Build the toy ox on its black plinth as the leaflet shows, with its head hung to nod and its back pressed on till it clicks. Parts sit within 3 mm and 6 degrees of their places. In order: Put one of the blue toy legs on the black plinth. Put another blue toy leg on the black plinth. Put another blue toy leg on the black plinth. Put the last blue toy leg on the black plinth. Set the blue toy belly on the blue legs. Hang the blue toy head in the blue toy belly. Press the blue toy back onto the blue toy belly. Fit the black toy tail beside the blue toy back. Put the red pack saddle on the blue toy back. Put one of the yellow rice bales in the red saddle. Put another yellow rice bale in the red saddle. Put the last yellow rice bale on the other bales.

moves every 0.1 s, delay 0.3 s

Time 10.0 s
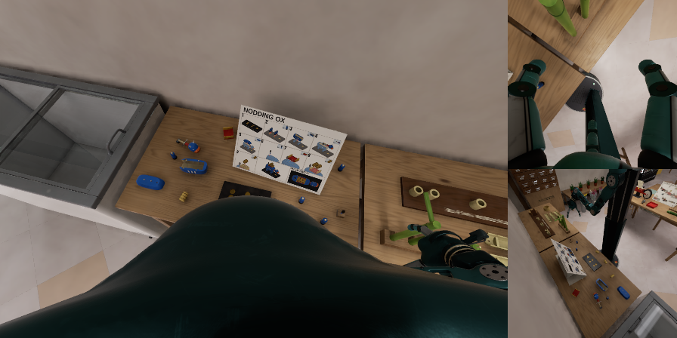C563 R615659262516599498490500400148t500416653i573542653m427542653e545631246 E495563

hold
R497497505501500499500t500506500i495497500m505497500
R493493514502501497500t500512500i490494500m510494500
R488489524505502494500t500511500i490494500m510494500
R483487532508503490500t500509500i491495500m509495500
R480485536511504488500t500506500i491495500m509495500
R479484539513504487500t500505500i491495500m509495500
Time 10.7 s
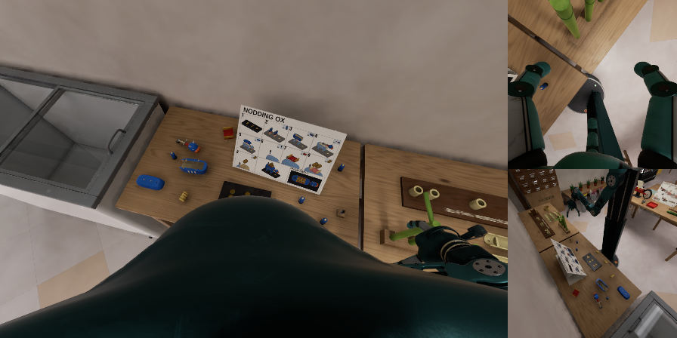C563 R613657266519598500489503401134t500425653i565538653m435538653e543632247 E495563

R479484541514505488500t500505500i491495500m509495500
R479483543515505490500t500507500i491495500m509495500
R479482544516505491500t500508500i491495500m509495500
R480482545517505492500t500508500i490494500m510494500
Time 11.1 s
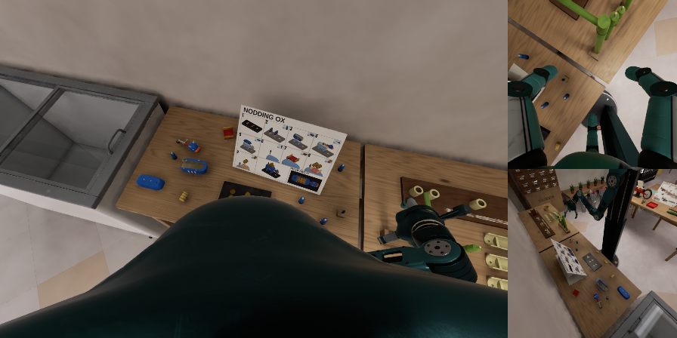C563 R606650282537592515486521403111t500433653i554531653m446531653e531638249 E495563

R481483544517504493500t500508500i490494500m510494500
R482483542517504494500t500508500i490494500m510494500
R484485535514503496500t500508500i489494500m511494500
R488488527509502497500t500509500i489494500m511494500
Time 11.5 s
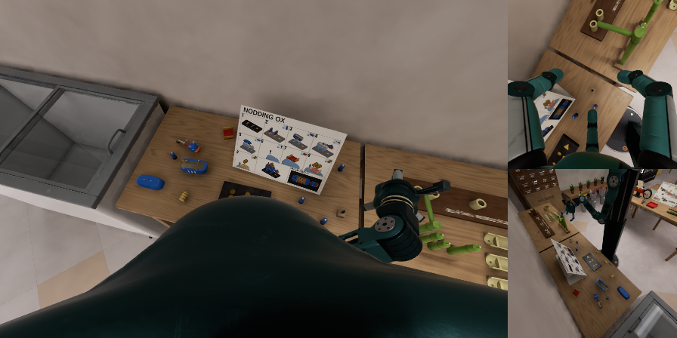C563 R597642302549581531482545412088t500443653i543525653m457525653e517642251 E495563

R493493517t500512500i489494500m511494500
Rt500512500i495497500m505497500
R500499501501500500500t500513499i495497499m505497499
Rt500506499i498499499m502499499
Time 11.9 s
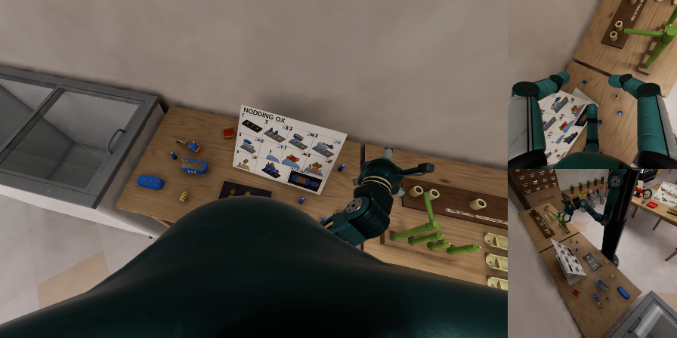C563 R591636316555572542482560422062t500453653i531518653m469518653e510643251 E495563

Rt500509497i486492495m514492495
R500500500t500503500i499499500m501499500
Rt500503501
R500503500t500501501e501503500
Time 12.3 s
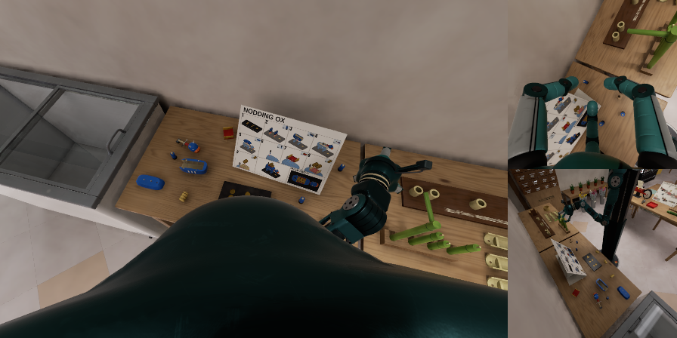C563 R591635317555572543482560422044t500467652i525514652m475514652e509643251 E495563

R500509500t500509497i489494495m511494495e500508500
R500515500t500501500i501501500m499501500e500515500
R500520500i503502501m497502501e500519500
R500524500e499521499
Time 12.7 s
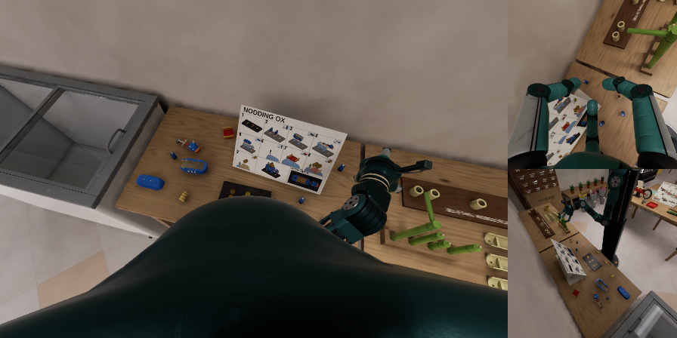C563 R591636317555572543482560422038t500471652i523513652m477513652e509642251 E495563

R500525500e498521499
R500525500e498521499
R500521500e500521500
R500520500e501521501
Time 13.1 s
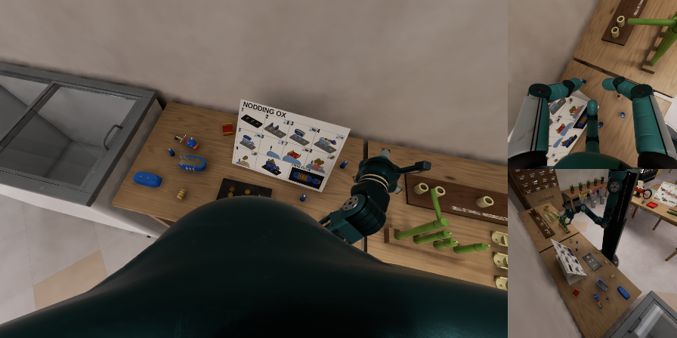C563 R591637317555572543482560422038t500472652i524514652m476514652e509642251 E495563

R500520500e501521500
R500521500e500521500
R500521500e500521500
R500521500e500521500
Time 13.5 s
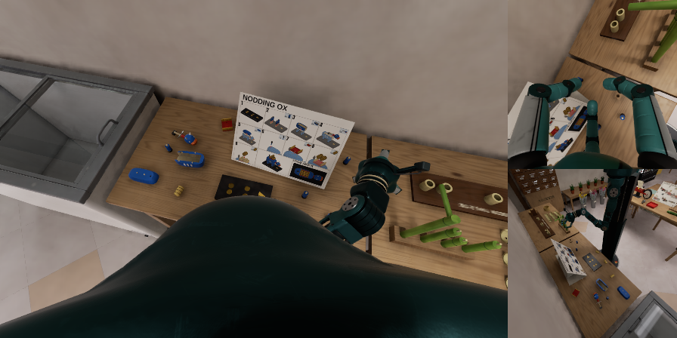C563 R591637317555572543482560422039t500472652i524514652m476514652e508642251 E495563

R500521500e500521500
R500520500e501521500
R500520500e501521500
R500521500e500521500
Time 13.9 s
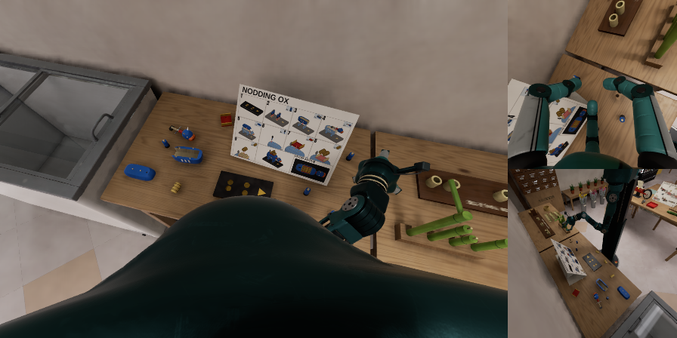C563 R591637317555572543482560422039t500472652i524514652m476514652e508642251 E495563

R500521500e500521500
R499521500e500521500
R499517500e502521501
R500512500e504518502
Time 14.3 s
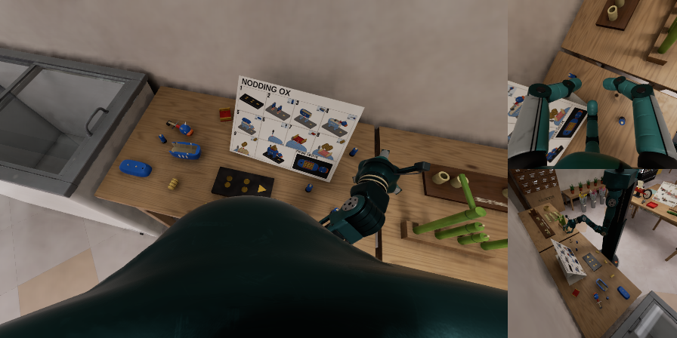C563 R591637317555572543482560422039t500472652i524514652m476514652e508642251 E495563

R501506500e503510502
hold
R500500500
hold
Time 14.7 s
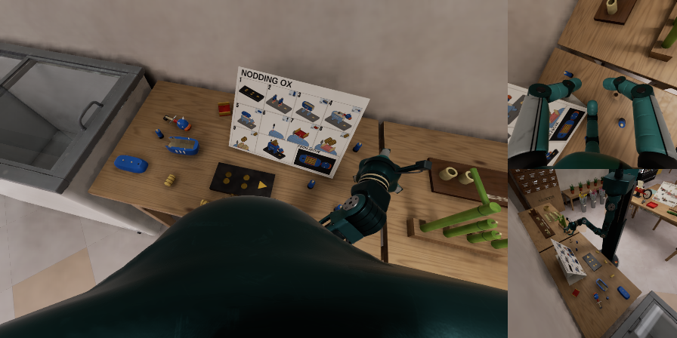C563 R591635317555572543482560422039t500472652i524514652m476514652e509642251 E495563

hold
R494498500500498501500
R488497501500495503500
R478504502500491505500
R470514502500487507500
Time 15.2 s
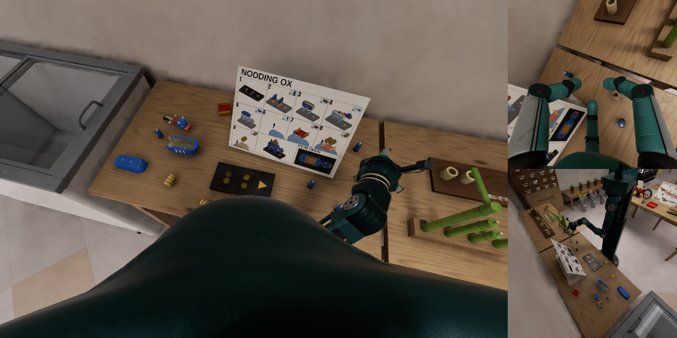C563 R591635317555572543482560422039t500472652i524514652m476514652e509643251 E495563

R464523502501485508500
R462528502501485508500
R462531501502484509500
R464532500504484509500
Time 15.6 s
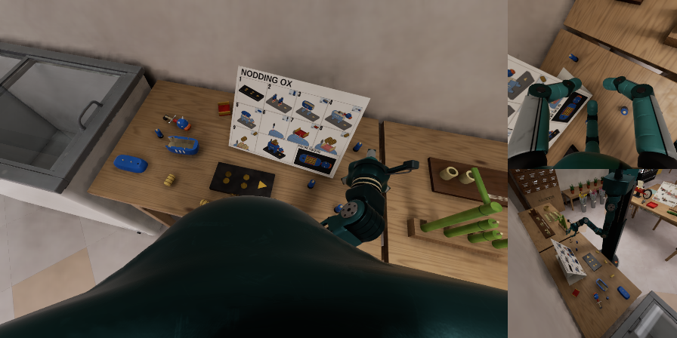C563 R582637318545575549487559420039t500472652i524514652m476514652e507643250 E495563

R469533499505485509500
R473531499505486509500
R478528499506487509500
R483526500506488509500
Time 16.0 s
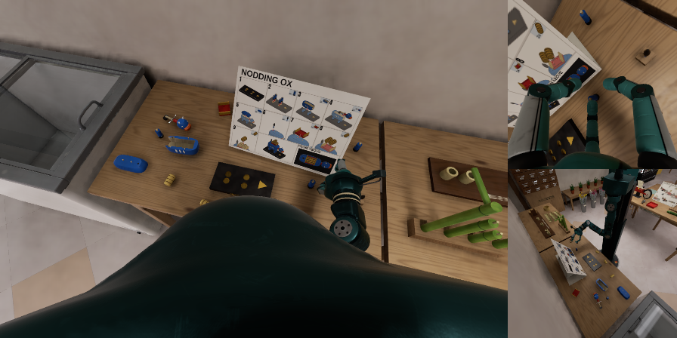C563 R564652318520577561500562422039t500472652i524514652m476514652e498643245 E495563

R489522503505491507500
R493517505503495505500
R496509504
R499503502
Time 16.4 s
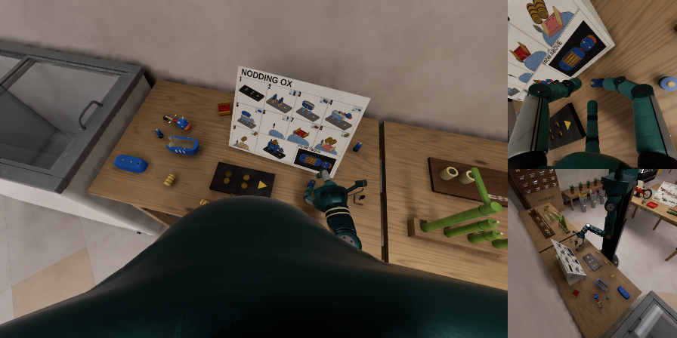C563 R554664319499572569505569428039t500472652i524514652m476514652e494643244 E495563

R500500500500499500500
hold
R500500500500500500500
hold
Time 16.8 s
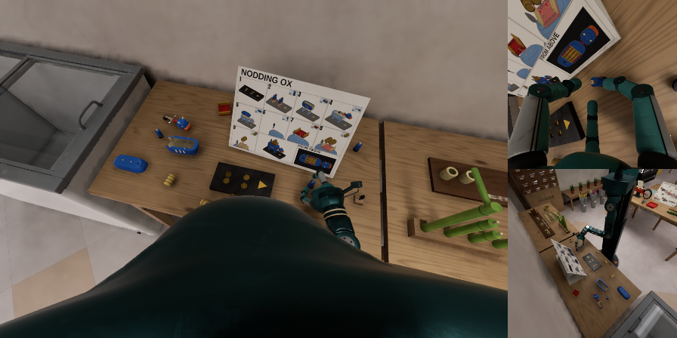C563 R553667320494571570505570429039t500472652i524514652m476514652e495643244 E495563

R500501500
R501503503
R502506506
R501509510
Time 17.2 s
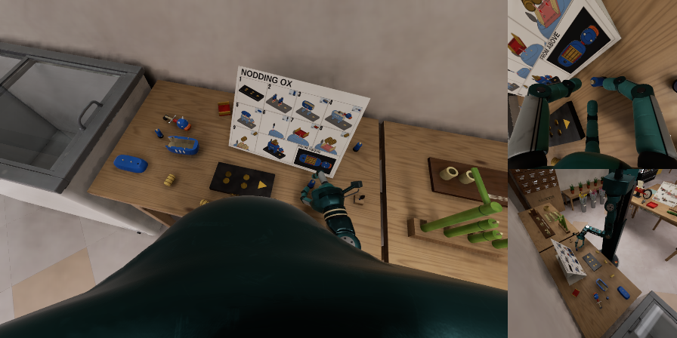C563 R553667320494571570506571429039t500472652i524514652m476514652e495643244 E495563

R500511512t500502500i498499500m502499500
R499511512t500508500i493496500m507496500
R499510509t500511500i490494500m510494500
R499506505t500501500i498499500m502499500
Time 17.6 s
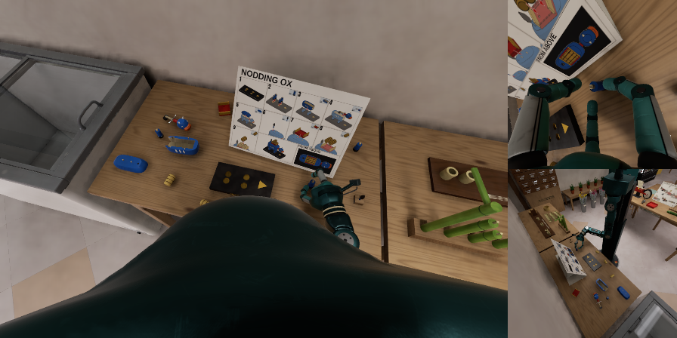C563 R553670323494571570506571429039t500472652i524514652m476514652e497643244 E495563

Rt500505498i494496497m506496497
Rt500504500i497498500m503498500
Rt500503499i497498499m503498499
Rt500503499i494496498m506496498
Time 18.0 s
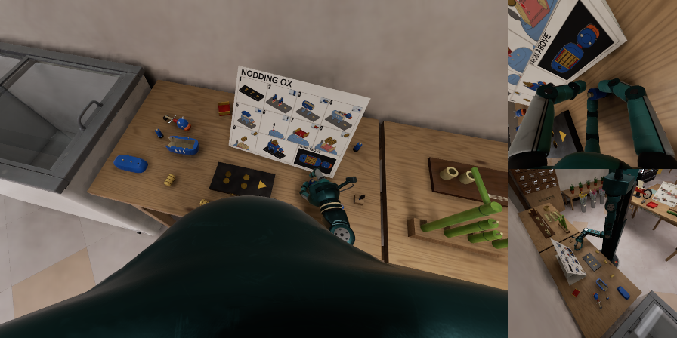C563 R553673326494571570506571429023t500480652i517510652m483510652e498643245 E495563

Rt500505497i490494494m510494494
Ri490494495
Rm509495495
hold
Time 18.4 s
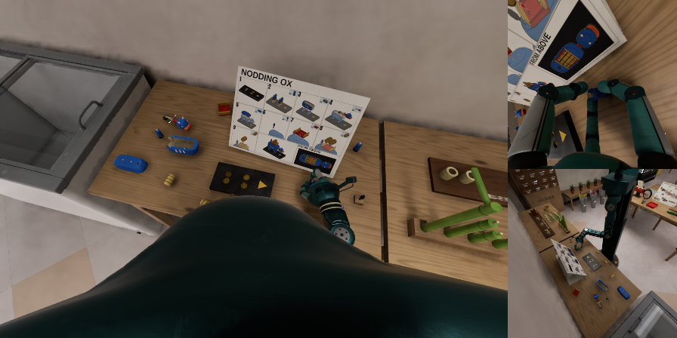C563 R553673326494571570506571429018t500484651i516509652m484509652e498643245 E495563

hold
R500491500
R498483500500499499500
R486479501498495497500
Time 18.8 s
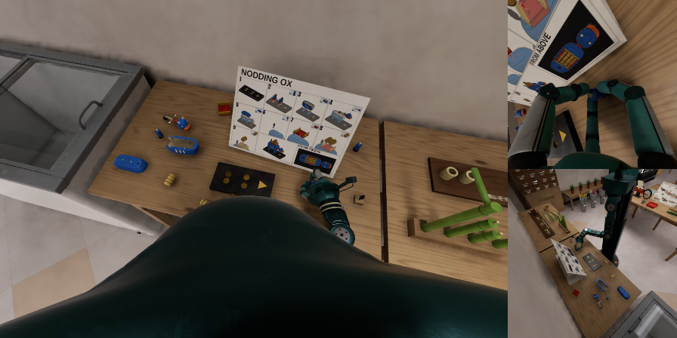C563 R553673326494571570506571429016t500486650i515509652m485509651e498643245 E495563

R472480502496491494500
R462483502495487493500
R457487502495485493500
R455489501496484494500
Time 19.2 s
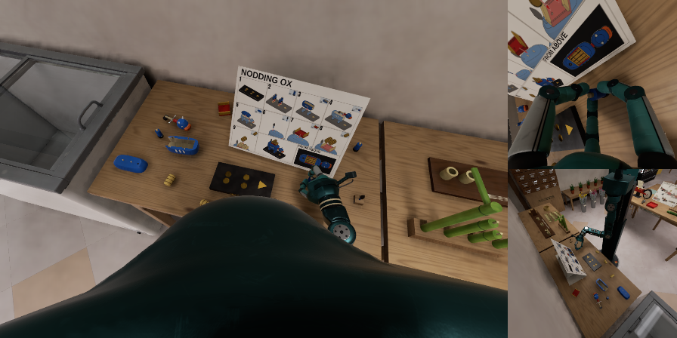C563 R549667326493573568511569428016t500486650i515509652m485509651e497643244 E495563

R454490500497483496500
R453491500497483498500
R453492499498482500500
R455493499499482502500
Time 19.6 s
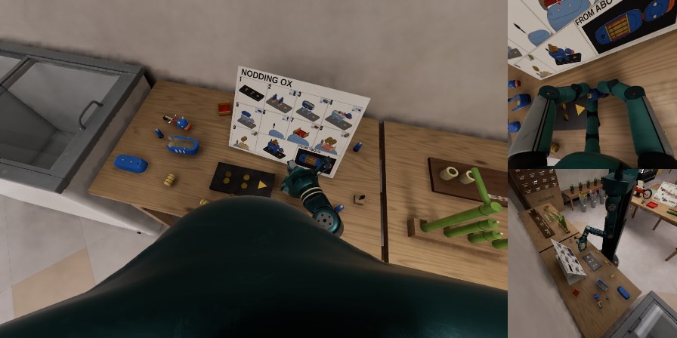C563 R530661327487578561534561429016t500486650i515509652m485509651e493643241 E495563

R459493499499482504500
R465495500499483506500
R470497500500483508500
R475498500500484509500i490495495
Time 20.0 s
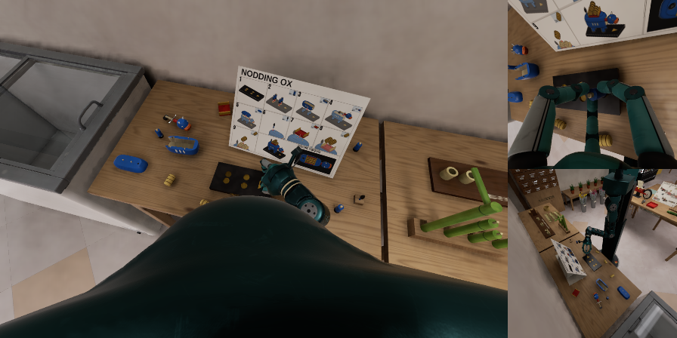C563 R510658326472580553551559438016t500486650i515509652m485509651e493643238 E495563

R478501500500485509500i490495495
R483510500501487508500i490495495
R487518500501490507500t500501499i490495495
R493521500501494504500i490495495
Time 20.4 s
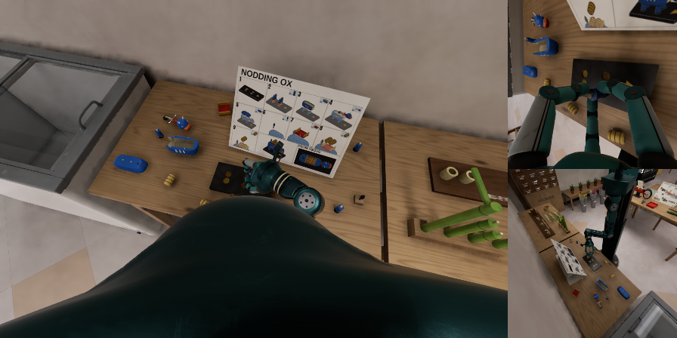C563 R498656326454577545558564449016t500486650i515509652m485509651e497643241 E495563

R498520500500498501500i490495495
R500513500i490495495m509496496
Rt500502500i490495495m509496496
Ri490495495m509496496
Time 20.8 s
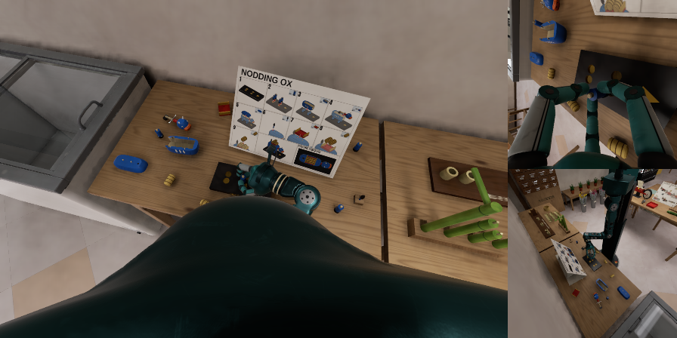C563 R492663326441571538558570459016t500485649i515509651m485509651e498643243 E495563

Ri490495495m509496496
Ri490495495m509496495
R501502499500500499500i490495495m509496496
R501504498500500498500i490495495m509496496
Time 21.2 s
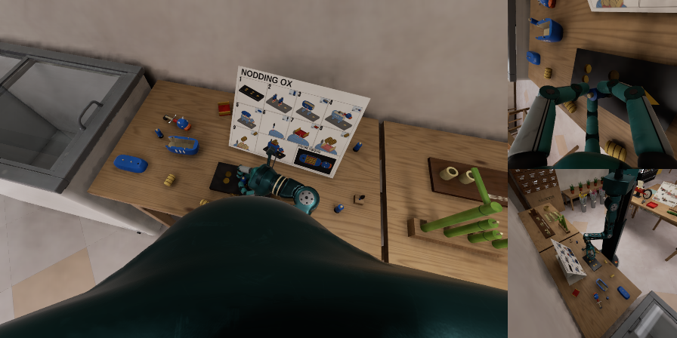C563 R492666326441571538558570459016t500486650i515509651m485509651e498643243 E495563

R500506498i490495495m509496496
R500507499i490495495m510496496
R500507500i490495495m510496496
R500506500i490495495m510496496
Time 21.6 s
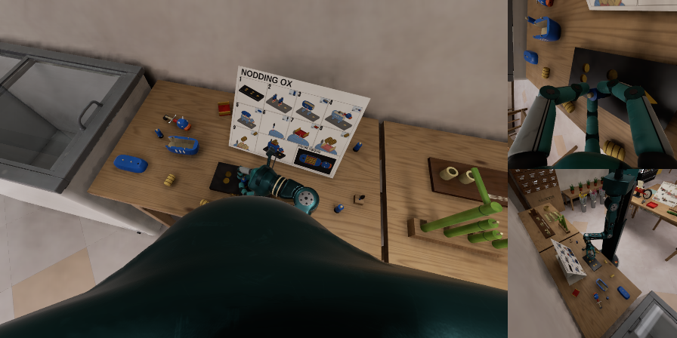C563 R492667325442572538559569459016t500486650i515509651m485509651e498643243 E495563

R500506500i490495495m510496495
R500506500499500499500i490496496m510496496
R501506500i491496496m510496495
R501505501i493497497m510495495
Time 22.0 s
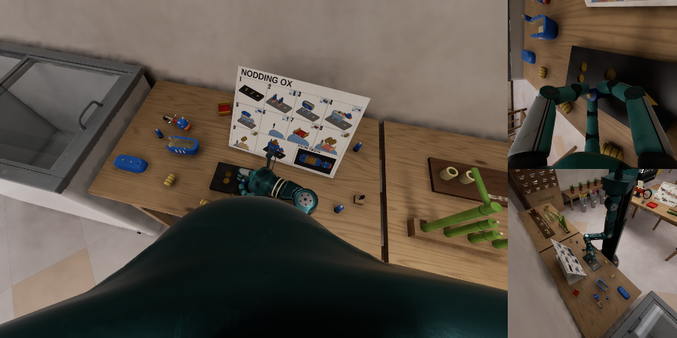C563 R492670325442572538559569459016t500485650i515509651m485509652e498643242 E495563

Rt500503498i494498497m511495495
Ri494498498
R500502501i494499498m511494495
R500499501i494499498
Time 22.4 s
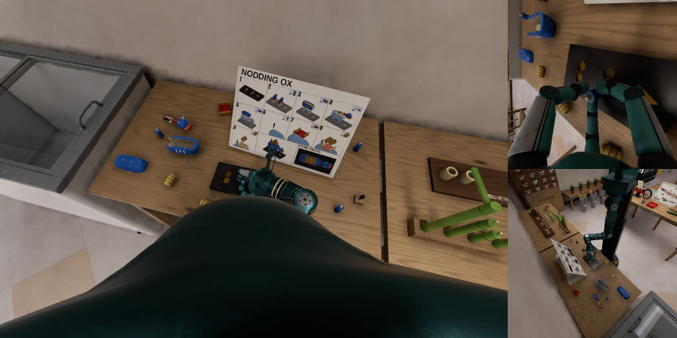C563 R493671325443573537560568458016t500485651i513508650m483510652e498643243 E495563

R500495502i494499498
R500492502i494498498
R500491500i493498497m512493494
R500494499i493498497
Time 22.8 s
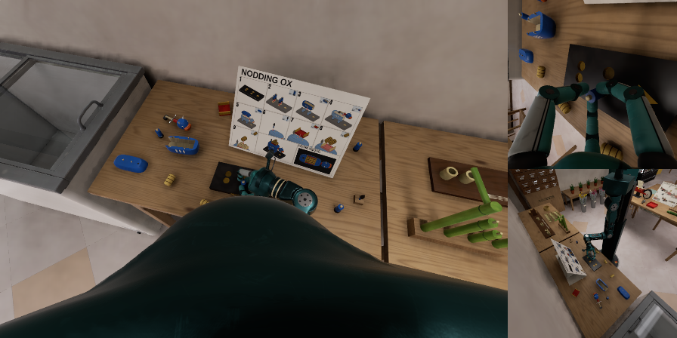C563 R493670325443573537560568458016t500485650i514508650m483510652e498643243 E495563

Ri493498497
Ri493498497m511493494
Ri493498497
Ri493499497
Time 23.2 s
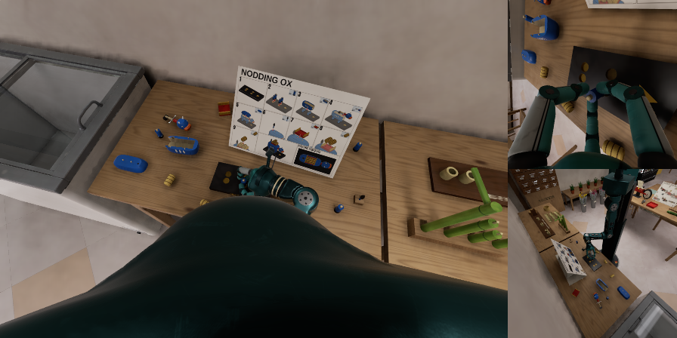C563 R492667325443573537560568458016t500485650i514508651m484509652e498643243 E495563

R500500501498500500500i493499497
R500500501495500499500i493499497m511493494
R500500501493500498500i492499497m511493494
R500501502491500497500i492499497m511493494
